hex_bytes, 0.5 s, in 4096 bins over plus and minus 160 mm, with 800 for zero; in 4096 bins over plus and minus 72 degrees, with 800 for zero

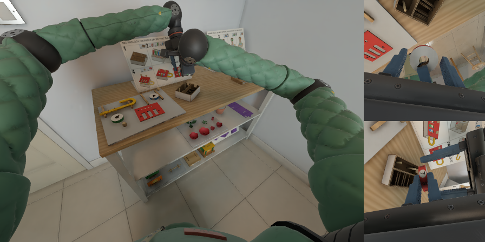R 1 213 587, -16 59 79, -16 -81 56, 13. L 4 217 614, 23 90 -37, 94 -30 -16, 66. Base. Camera 411, 0 69 72, 100 0 0

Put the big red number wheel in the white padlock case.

7FD7F66E8800800800FFF8836BB49D83185C7B166E800800800
